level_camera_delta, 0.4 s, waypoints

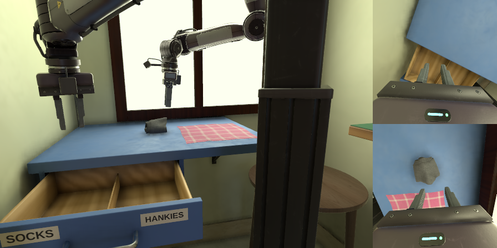R -77 94 857, -10 99 -2, -16 0 99, 50. L -283 100 516, -4 100 8, 84 -1 55, 30. Base. Camera 941, -1 21 98, 100 3 0

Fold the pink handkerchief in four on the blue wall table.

R501500500500500500500 L501499501500500500500 B488495404
